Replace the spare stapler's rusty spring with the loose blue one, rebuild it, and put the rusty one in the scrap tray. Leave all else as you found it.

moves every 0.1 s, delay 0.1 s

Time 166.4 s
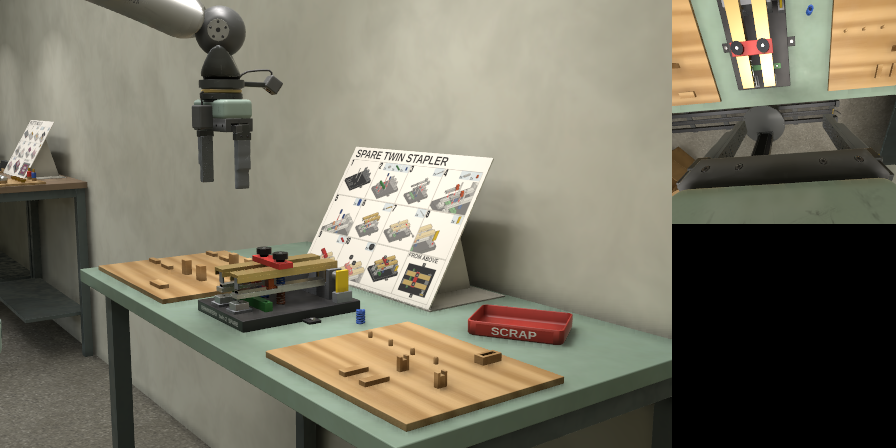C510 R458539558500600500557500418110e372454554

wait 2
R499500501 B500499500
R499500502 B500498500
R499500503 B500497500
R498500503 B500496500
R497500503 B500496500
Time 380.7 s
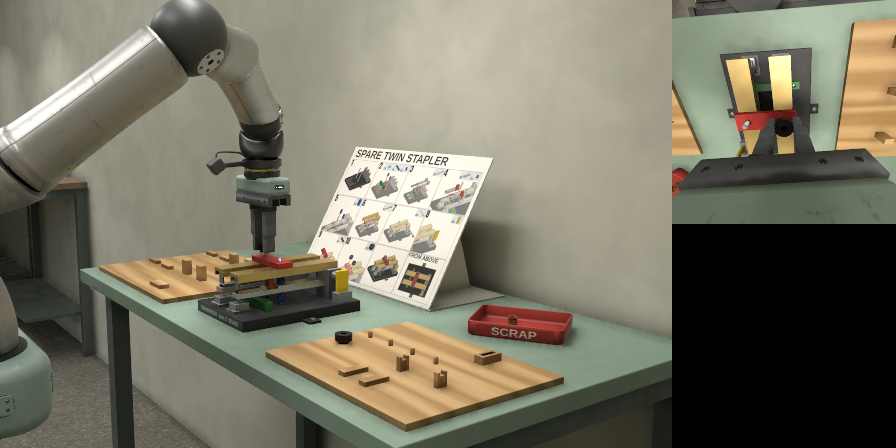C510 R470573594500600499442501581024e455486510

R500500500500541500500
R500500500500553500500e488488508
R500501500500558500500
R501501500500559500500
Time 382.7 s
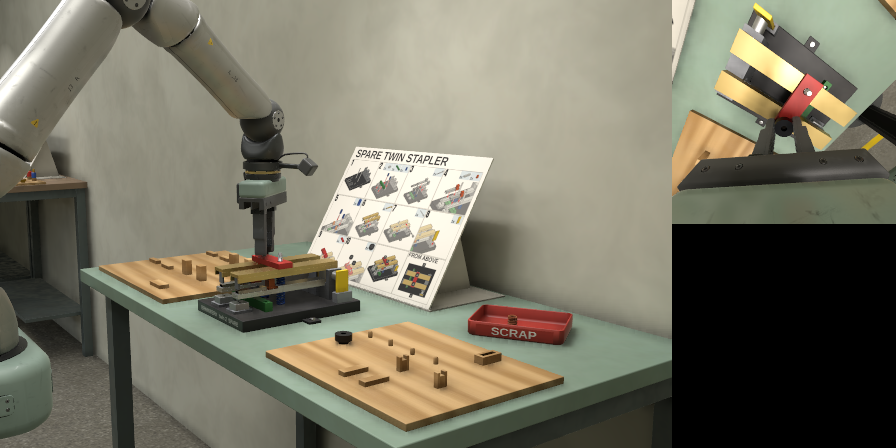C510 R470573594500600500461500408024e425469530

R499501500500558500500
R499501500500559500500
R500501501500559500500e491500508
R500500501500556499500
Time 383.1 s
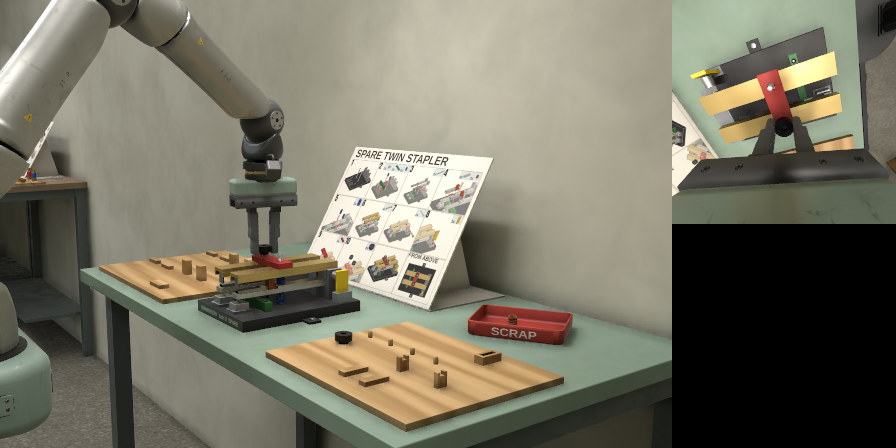C510 R470573594500600500401500484024e419469536

R500500501500546499500
R500500501500533500500
R500500501500518499500
R500500501500506499500
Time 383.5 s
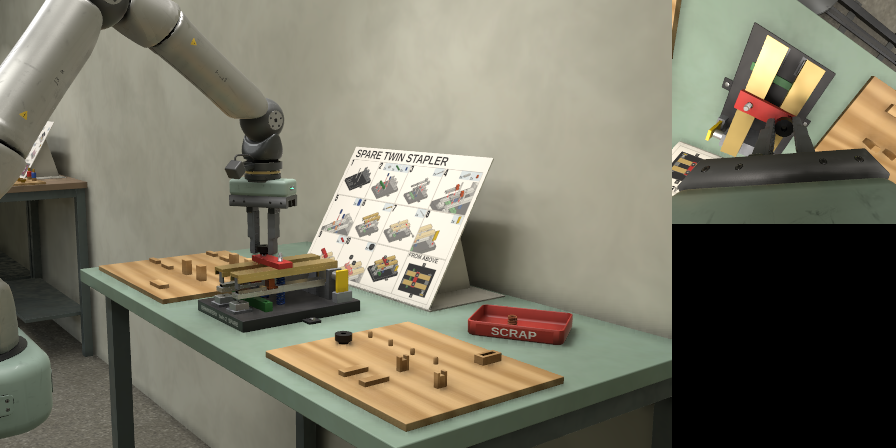C510 R470573594500600500409500541024e416469538

hold
hold
R500500501500499500510
hold
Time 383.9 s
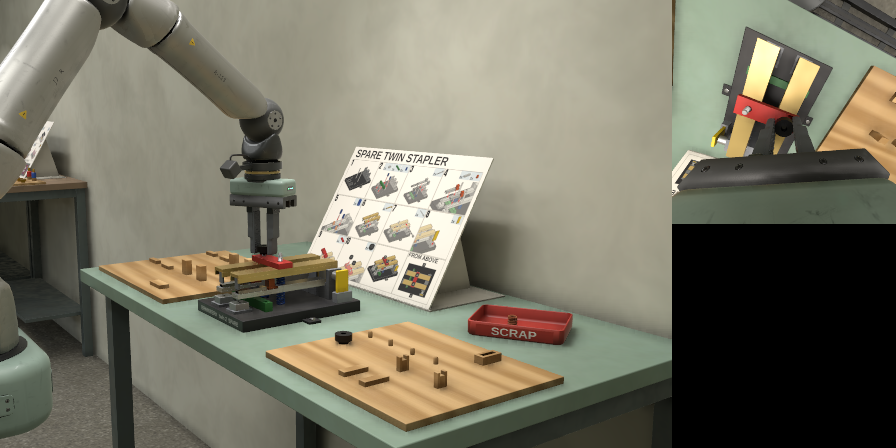C510 R470573594500600500411500546034e416469538

hold
hold
R500500499500493500500
R500500500500482500500
R500500500500467500500
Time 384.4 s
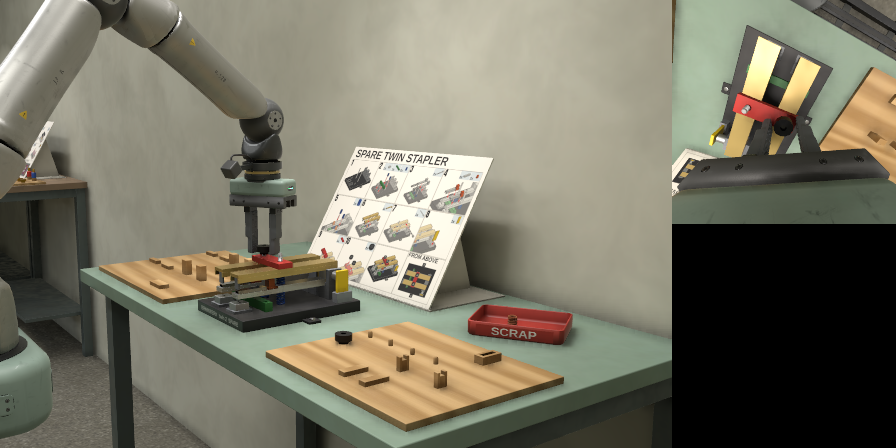C510 R470573594500600500409500542034e416469538

R501501500500452500500
R500500500500444500500
R500500500500441500500
R500500500500441500500e514500488
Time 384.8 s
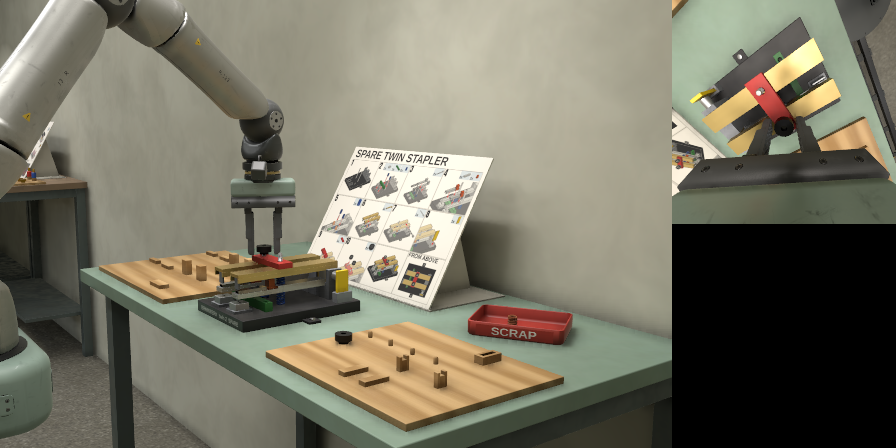C510 R470573594500600500403500477034e419469535

R501500500500442501500
R500500500500442501500
R500500500500441500500
R500500500500441500500
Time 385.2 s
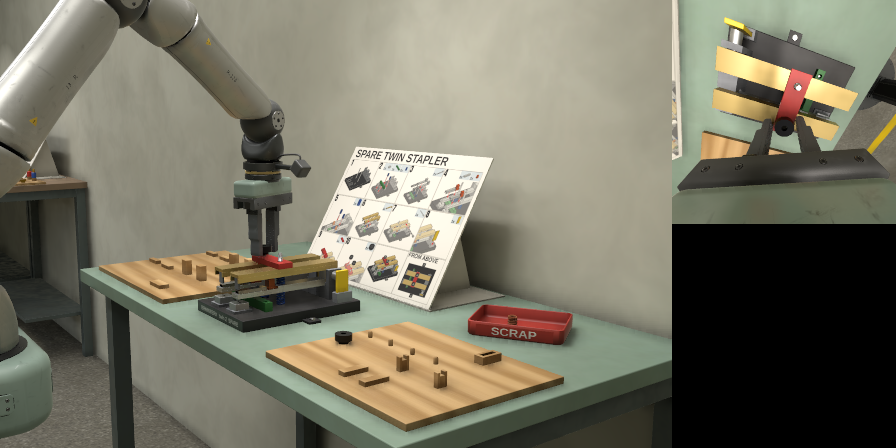C510 R470573594500600500467500406034e426469529

R500500500500441500500
R500500500500441500500
R500501499499441500500e516505489
R500501500499441500500
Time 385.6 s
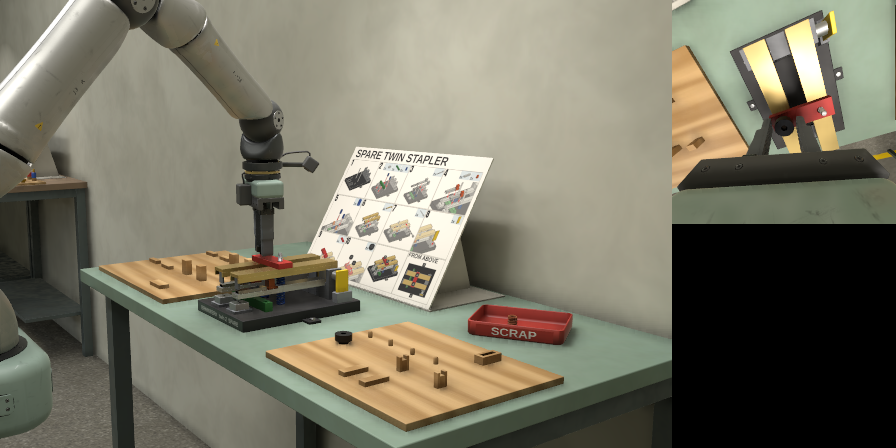C510 R470573594500600500554500416034e432470525

R500500500500442500500
R499500500500442501500
R500500500500441501500
R501500500500441500500
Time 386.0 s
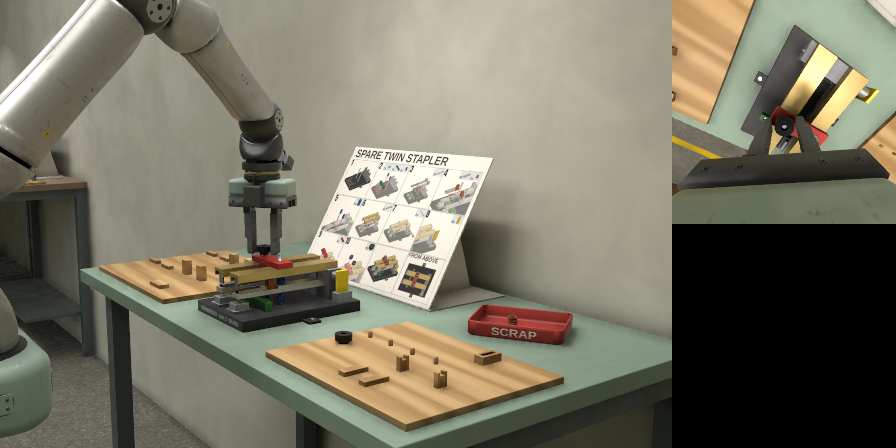C510 R470573594500600500597500478034e437472522

R500500500500441500500e516509488
R500500500500441500500
R500500500500442500500
R499500500500442500500
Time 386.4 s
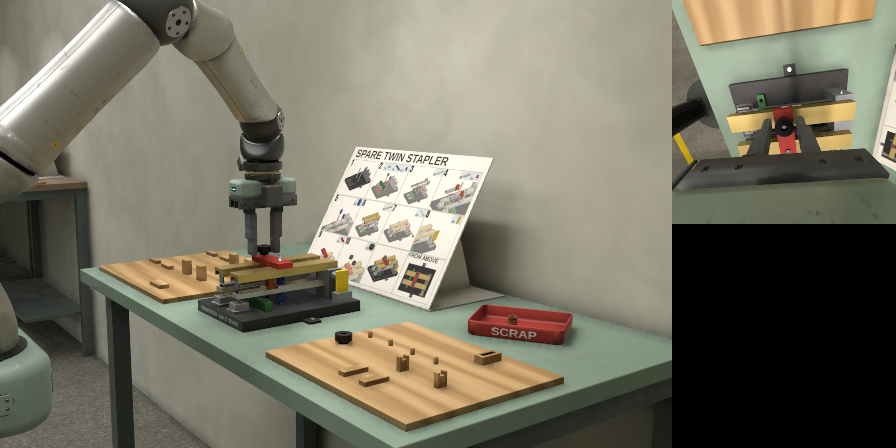C510 R470573594500600500578500563034e444476517

R500501500500441500500e518514489
R500501500500441500500
R500500500500442500500
R500500500500448500500
